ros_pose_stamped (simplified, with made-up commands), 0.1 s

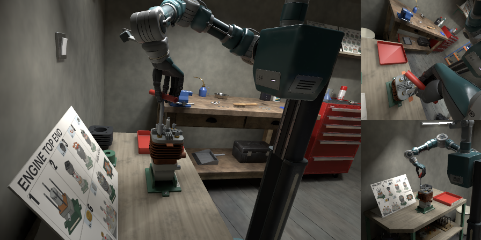R 464 12 1126, 0 -1 -100, -72 -69 0, 5, tips 16 34 124, 21 54 126, 4 53 124, -13 49 122, -27 51 110. Base. Camera 574 645 1265, -26 -92 -30, -97 23 12
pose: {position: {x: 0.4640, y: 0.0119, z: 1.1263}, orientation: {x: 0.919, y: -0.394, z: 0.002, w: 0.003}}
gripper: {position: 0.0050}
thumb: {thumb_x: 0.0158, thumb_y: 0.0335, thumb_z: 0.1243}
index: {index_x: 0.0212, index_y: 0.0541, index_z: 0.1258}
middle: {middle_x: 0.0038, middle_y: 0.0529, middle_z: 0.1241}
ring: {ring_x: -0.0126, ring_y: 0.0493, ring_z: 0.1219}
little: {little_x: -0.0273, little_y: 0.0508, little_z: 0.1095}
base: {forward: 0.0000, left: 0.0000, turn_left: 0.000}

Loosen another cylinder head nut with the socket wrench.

pose: {position: {x: 0.4595, y: 0.0120, z: 1.1412}, orientation: {x: 0.925, y: -0.380, z: 0.003, w: 0.001}}
gripper: {position: 0.0000}
thumb: {thumb_x: 0.0158, thumb_y: 0.0445, thumb_z: 0.1211}
index: {index_x: 0.0206, index_y: 0.0474, index_z: 0.1235}
middle: {middle_x: 0.0039, middle_y: 0.0528, middle_z: 0.1245}
ring: {ring_x: -0.0125, ring_y: 0.0488, ring_z: 0.1217}
little: {little_x: -0.0274, little_y: 0.0501, little_z: 0.1090}
base: {forward: 0.0000, left: 0.0001, turn_left: 0.000}
